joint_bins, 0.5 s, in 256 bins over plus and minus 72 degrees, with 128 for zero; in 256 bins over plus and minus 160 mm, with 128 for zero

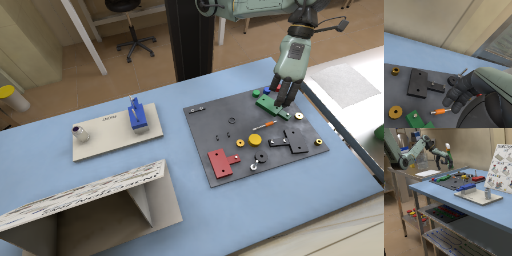R joints -60 19 95 -34 -97 60, 454 425 103, -1 0 -100, 98 -18 -1, 64, tips 19 15 148, 31 98 150, 8 98 150, -14 49 79. Torso joints 751. Base. Camera 936 246 600, -51 -14 -85, -20 98 -4

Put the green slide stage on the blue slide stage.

125 137 110 121 114 163 141 128 128 128 128 128 128 128 128 128 128 128 128 128 128 128 128
